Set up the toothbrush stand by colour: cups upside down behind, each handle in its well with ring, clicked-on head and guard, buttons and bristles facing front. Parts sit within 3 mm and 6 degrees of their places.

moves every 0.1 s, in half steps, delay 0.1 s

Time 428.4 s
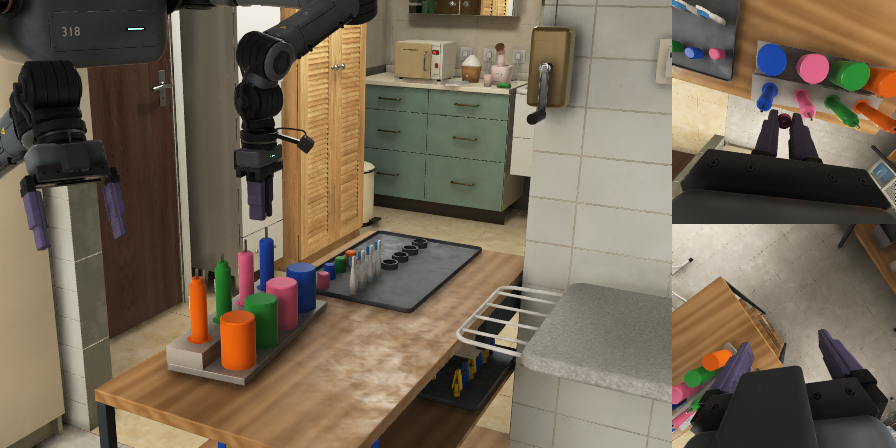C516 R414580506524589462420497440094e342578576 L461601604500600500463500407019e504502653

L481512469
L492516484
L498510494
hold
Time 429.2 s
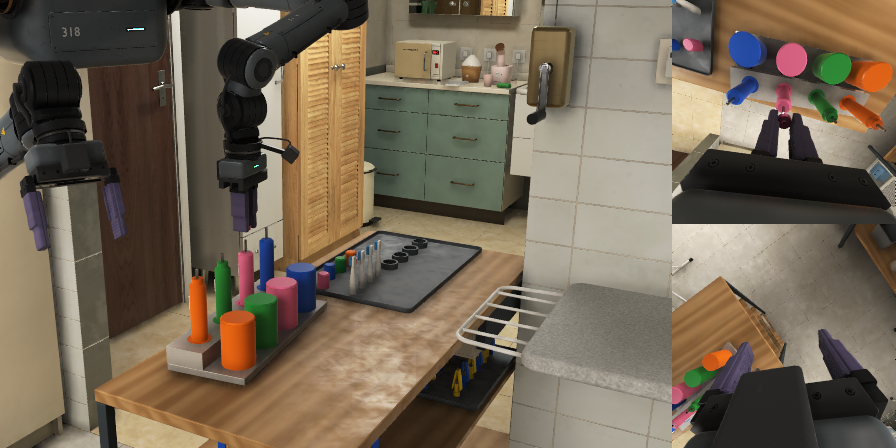C516 R414580506524589462420497440094e342578576 L458605598500600500463500407019e501506648

L500518500
L501516502
L500514500
L500508500
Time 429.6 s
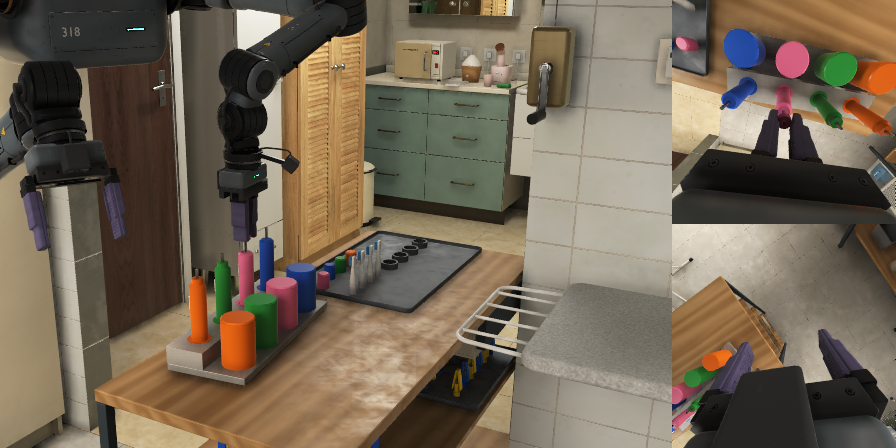C516 R414580506524589462420497440094e342578576 L458609598500600501463500407019e501508648

hold
hold
hold
L500512500
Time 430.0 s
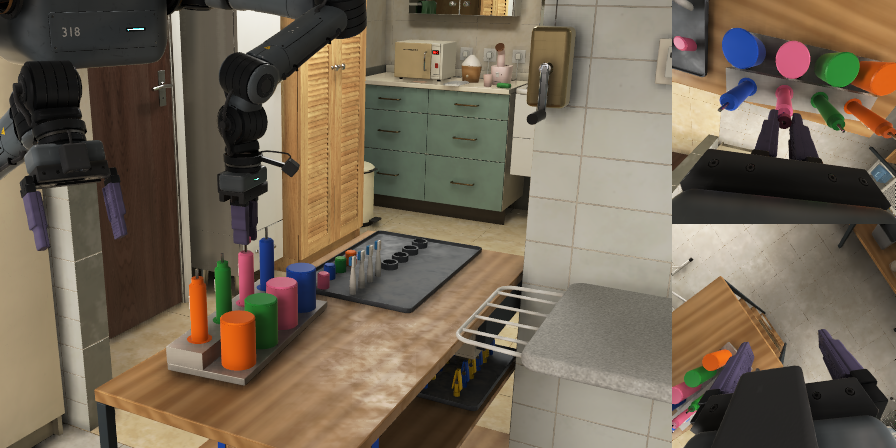C516 R414580506524589462420497440094e342578576 L458610598500600500463500407019e501508648

L500524500
L498524501
L500516500
hold
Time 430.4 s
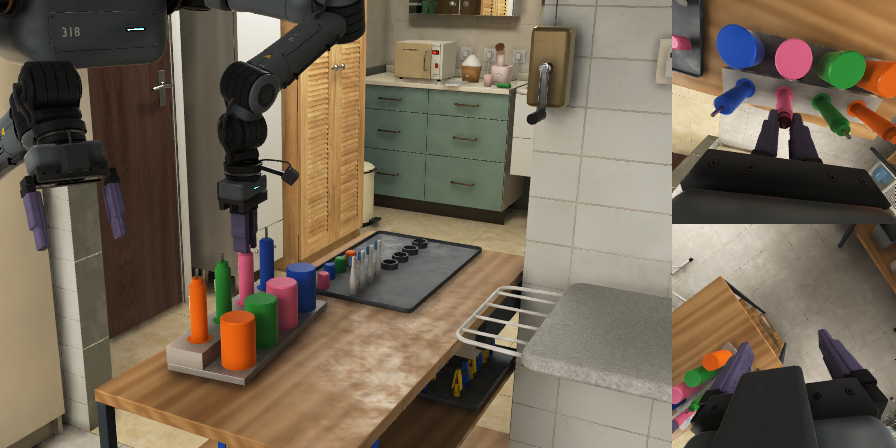C516 R414580506524589462420497440094e342578576 L458614598500600500463500407019e500511647

hold
hold
L500500500500500500509
hold
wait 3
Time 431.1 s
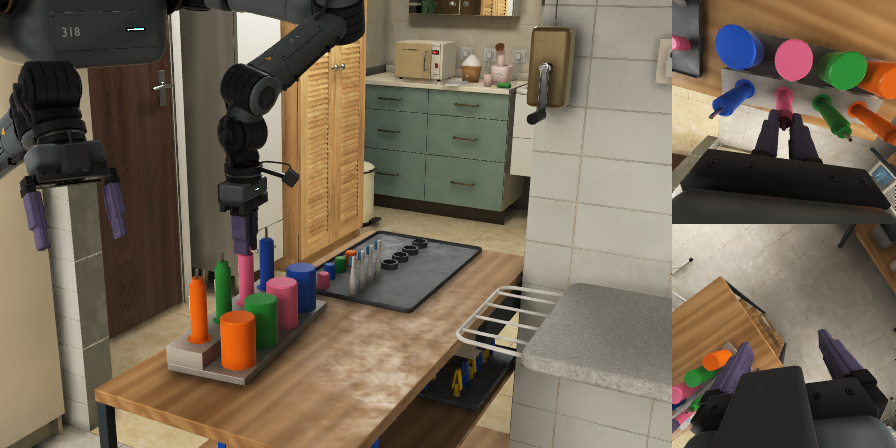C516 R414580506524589462420497440094e342578576 L458614598500600500463500407028e500511647

hold
L500484500
L501456502
L507430508500502500500
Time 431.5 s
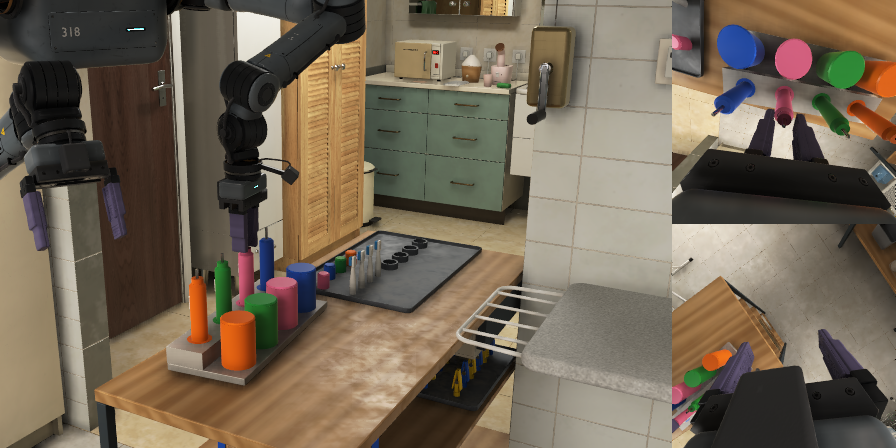C516 R414580506524589462420497440094e342578576 L458610598500600500463500407028e501508648

L514412523e520438527
L528422545500502500500e527422548
L543452570500504500500e532436576
L552488586
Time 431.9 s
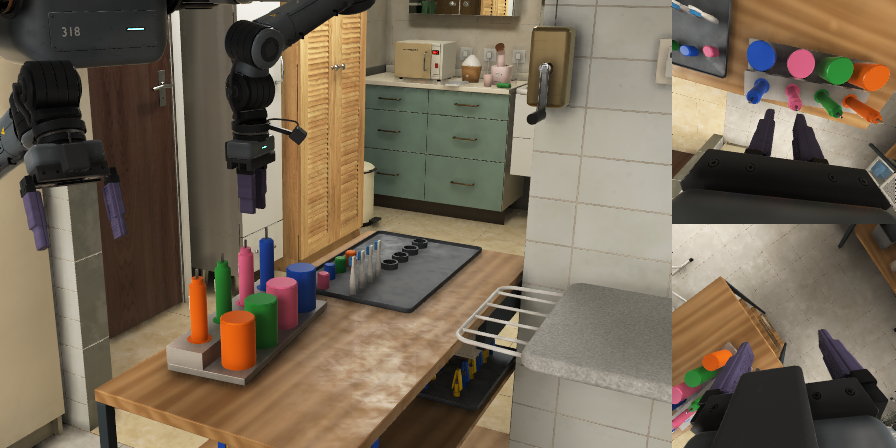C516 R414580506524589462420497440094e342578576 L464594608500600500461500408028e506494659

L553518592500502500500
L554536589500504500500
L554544589
L554544589502502499500
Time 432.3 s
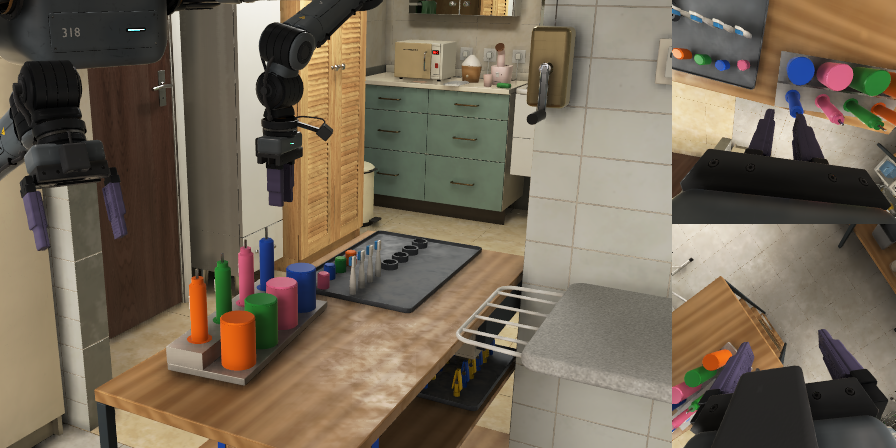C516 R414580506524589463420497440094e342578576 L475601628500600500459500409028e511497682

L551544588500502500500
L551544588500504500500
L554544589
L553544588500502500500
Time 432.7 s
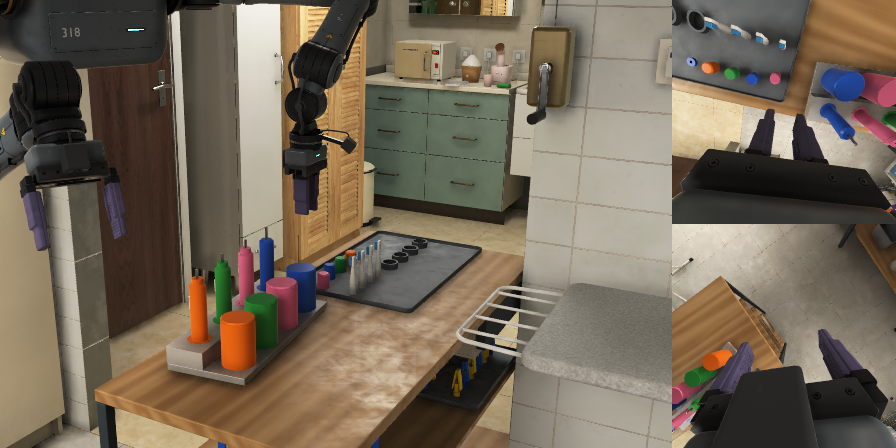C516 R414580506524589463420497440094e342578576 L487610647500600500457500410028e509501705

L553542588500502500500
L553544588500504500500e465518590
L553544588
L554544589499502498500
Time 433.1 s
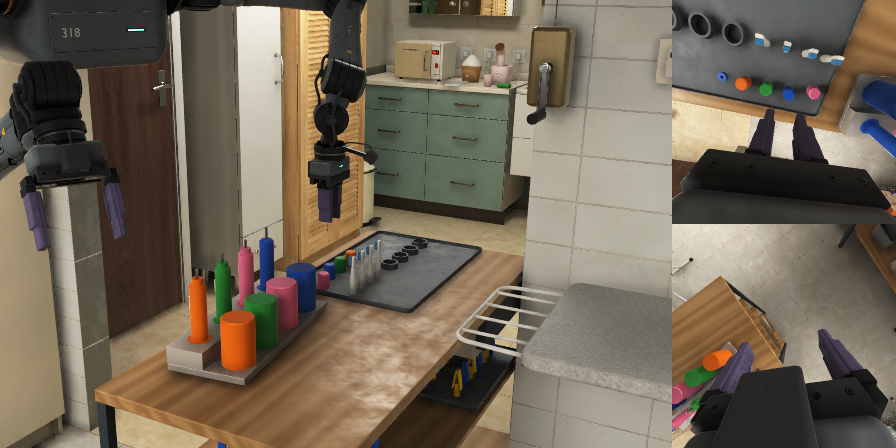C516 R414580506524589463420497440094e342579576 L497619664499600500455500411028e504504721

L552544586499504498500
L549550583
L548560579500502500500
L542560566500502500500
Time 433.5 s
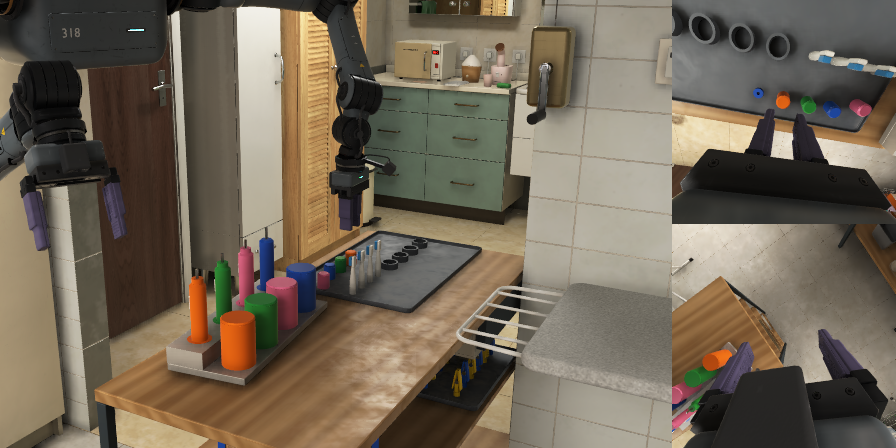C516 R414580506524589463420497440094e342579576 L510632685500600500453500411028e497506732

L528554543500504500500
L514544523
L505532509
L501518504
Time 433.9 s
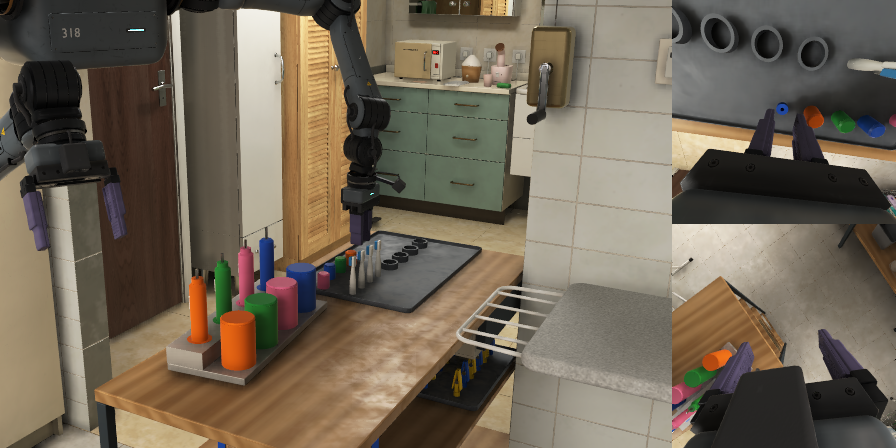C516 R414580506524589462420497440094e342579576 L514641691499600500452500412028e498508730

hold
L500502500
L500500500
hold
L500510500
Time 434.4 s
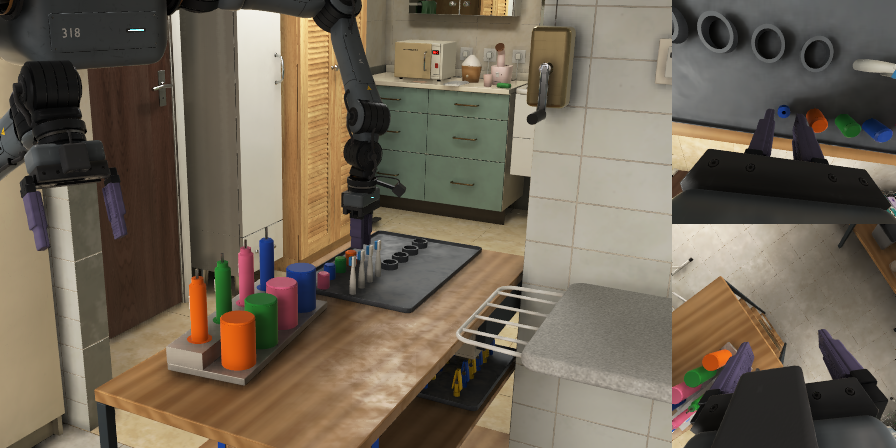C516 R414580506524589462420497440094e342579576 L514643692500600500452500412028e499510729

L500530500e501524489
L500538500
L498530501
L502516499499500498500
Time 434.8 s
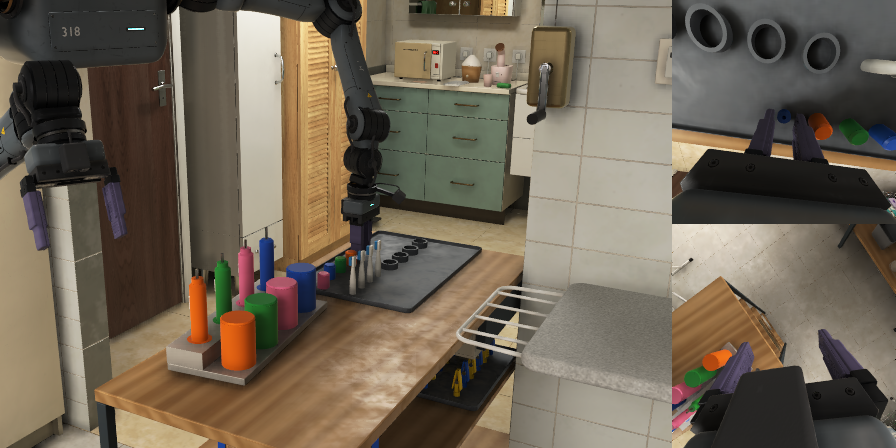C516 R414580506524589462420497440094e342578576 L514649692499600500452500412028e499514726

hold
hold
hold
L500500500500500500488
hold
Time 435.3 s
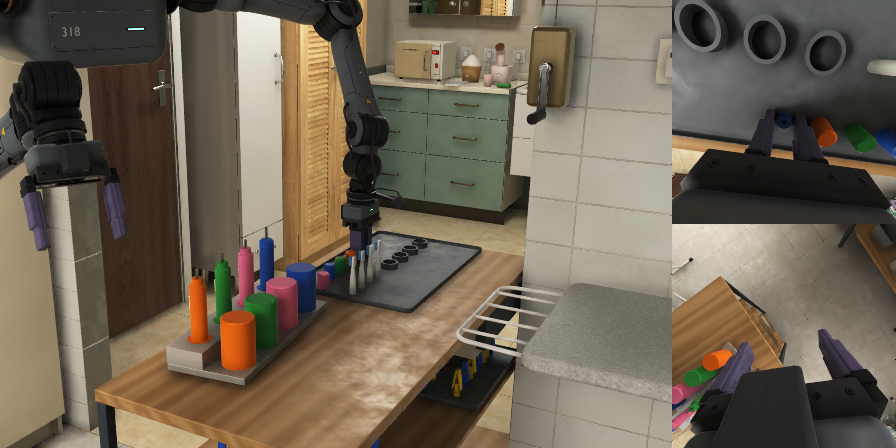C516 R414580506524589462420497440094e342578576 L514650692500600500452500412028e499515726

hold
hold
hold
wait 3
L499472498500498500500
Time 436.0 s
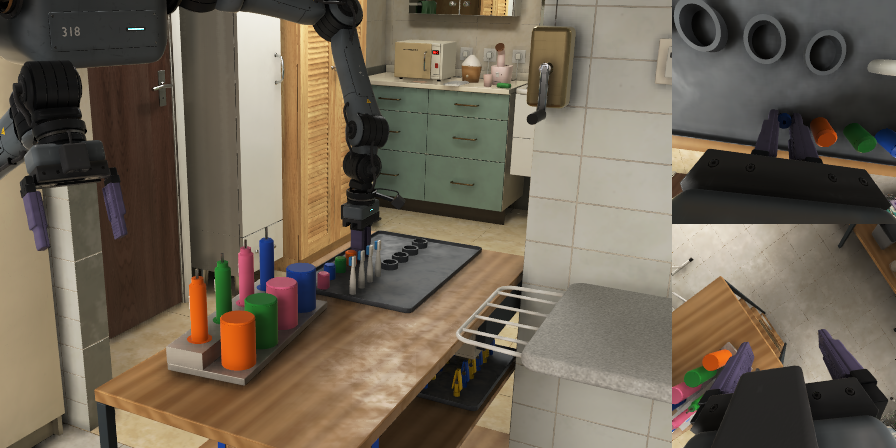C516 R414580506524589462420497440094e342578576 L514650692500600500452500412019e499515726

L499440496
L495414491500498500500
L487400481500496500500
L478400465
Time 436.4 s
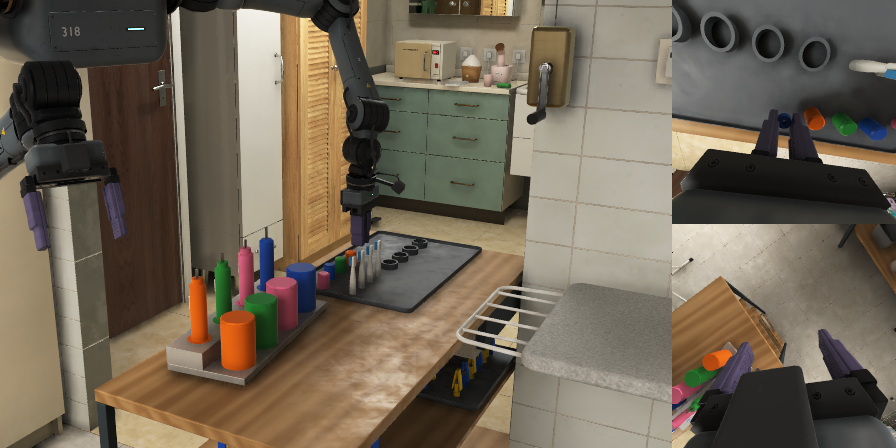C516 R414580506524589463420497440094e342578576 L513635690500600500453500412019e495506735

L469410452501496502500
L459422436
L451434426500496500500
L446448417500496500500
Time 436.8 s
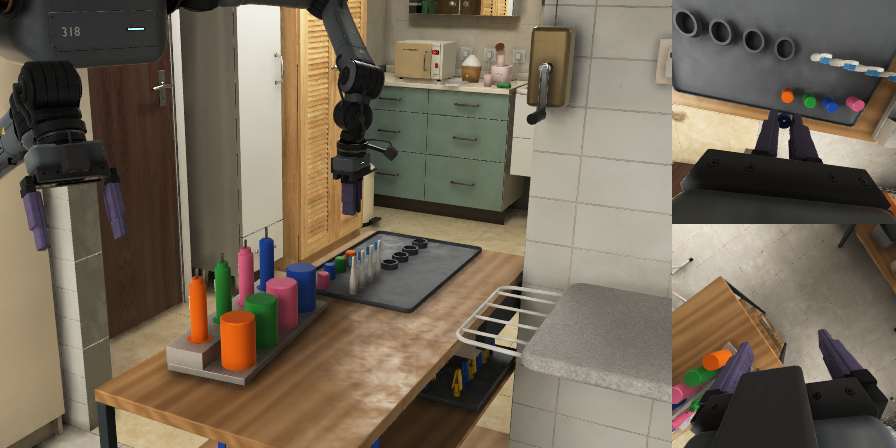C516 R414580506524589463420497440094e342578576 L505616679500600500456500410019e494503737

L443460414
L442468410501496502500e544508424
L441474408
L441480408500496500500
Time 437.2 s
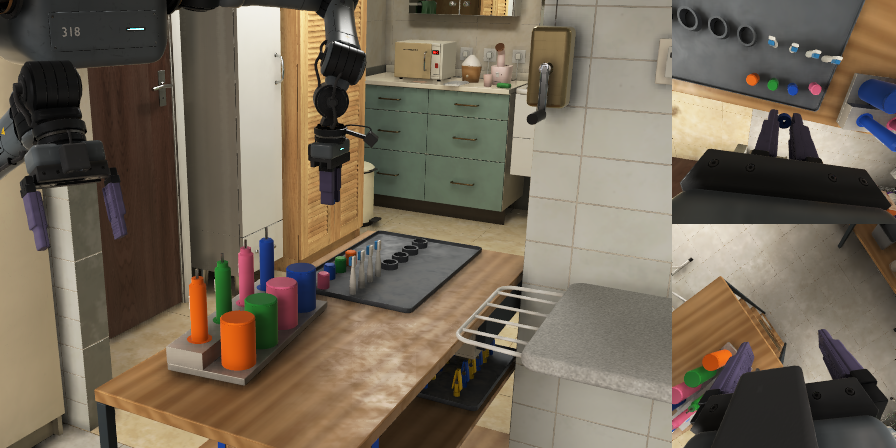C516 R414580506524589462420497440094e342579576 L493608660500600500458500409019e503505722

L437484409
L439486407500496500500
L439488407501496502500e521510377
L439490407501496502500e514494366
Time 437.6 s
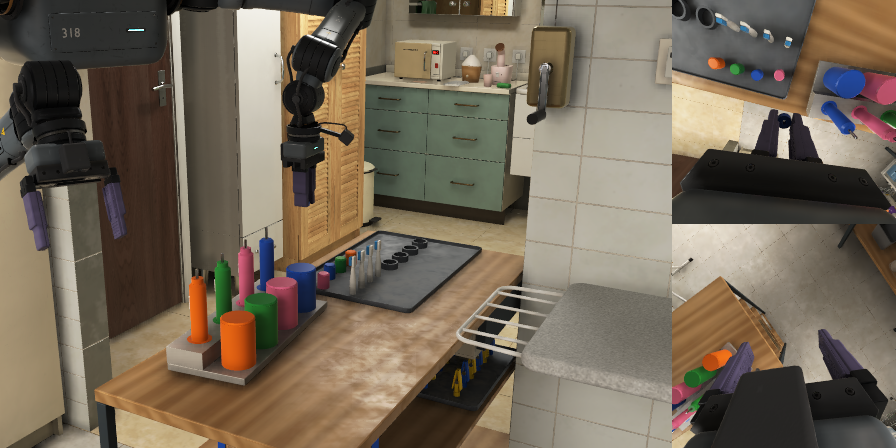C516 R414580506524589462420497440094e342578576 L480604639500600500461500408019e510508697

L442490410e504478363
L453494425500498500500e498474389
L465498446500498500500e492488422
L476502466500498500500e492502452
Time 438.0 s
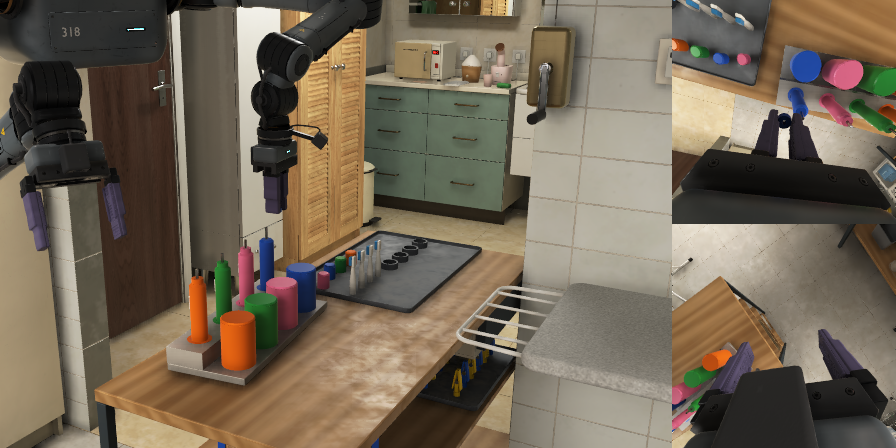C516 R414580506524589462420497440094e342578576 L468603622500600500463500407019e509504672

L486504477
L494504489
hold
hold
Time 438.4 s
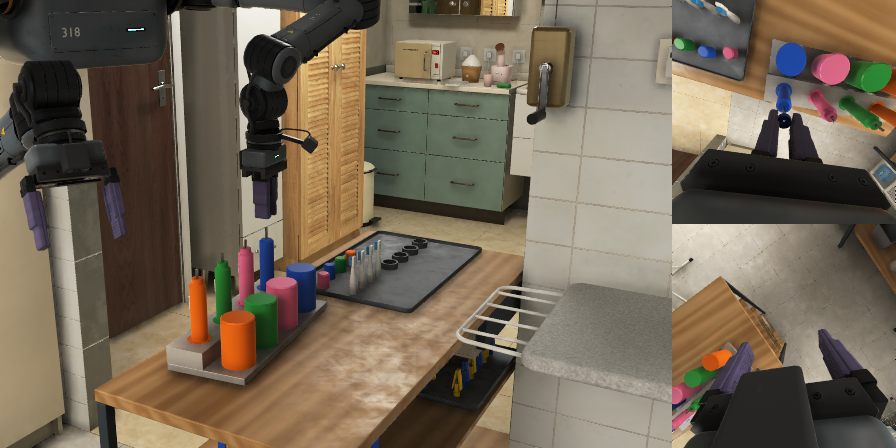C516 R414580506524589462420497440094e342578576 L465603617500600500463500407019e509505668

hold
L501510502
L501520502
L501522502
